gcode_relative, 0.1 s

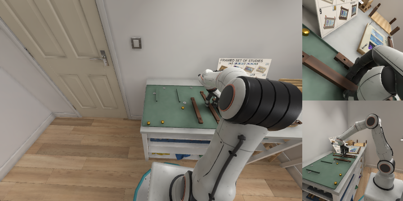R 614 -215 27, -1 0 -100, 18 -98 0, 23, tips 21 44 177, 34 89 179, 9 88 178, -14 57 94, -30 56 85. Base. Camera 22 168 609, 70 10 -71, 15 -99 0

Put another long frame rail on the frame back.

G91 G1 X0.0 Y0.0 Z0.0 A0.0 B0.0 C0.0 S7.0
M100 (thumb) 0.9 13.9 -3.6
M100 (index) -0.8 -7.0 -1.7
M100 (middle) 0.3 -6.5 -2.5
M100 (ring) 0.1 -0.1 -3.8
M100 (little) -0.9 0.0 -3.0
